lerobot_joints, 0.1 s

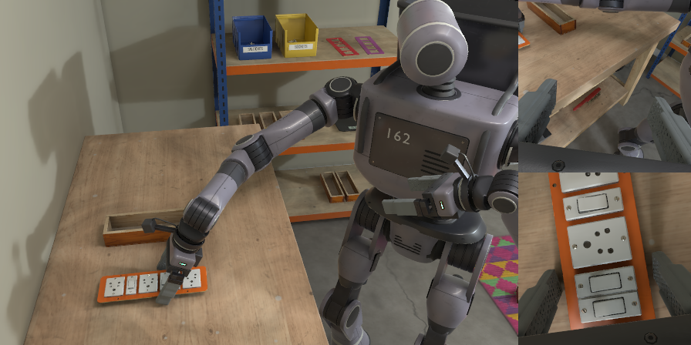R joints 69 25 -57 51 -145 83 64, 658 -352 20, 33 -33 -88, -71 -71 1, 94. L joints 50 26 -21 121 -79 87 -18, 347 52 256, -8 -88 -46, -100 9 -1, 94. Torso joints 378. Camera 1173 303 852, -67 -50 -55, -60 80 0
{"right_j1.pos": 68.9, "right_j2.pos": 24.7, "right_j3.pos": -57.0, "right_j4.pos": 50.8, "right_j5.pos": -145.0, "right_j6.pos": 83.2, "right_j7.pos": 64.3, "right_grip.pos": 100, "left_j1.pos": 50.0, "left_j2.pos": 26.3, "left_j3.pos": -21.0, "left_j4.pos": 121.3, "left_j5.pos": -79.4, "left_j6.pos": 87.3, "left_j7.pos": -18.3, "left_grip.pos": 100, "t1.pos": 378.5}

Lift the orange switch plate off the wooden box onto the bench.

{"right_j1.pos": 68.9, "right_j2.pos": 24.9, "right_j3.pos": -57.0, "right_j4.pos": 51.5, "right_j5.pos": -144.9, "right_j6.pos": 83.5, "right_j7.pos": 64.5, "right_grip.pos": 100, "left_j1.pos": 50.1, "left_j2.pos": 26.3, "left_j3.pos": -21.0, "left_j4.pos": 121.3, "left_j5.pos": -79.4, "left_j6.pos": 87.4, "left_j7.pos": -18.3, "left_grip.pos": 100, "t1.pos": 378.6}
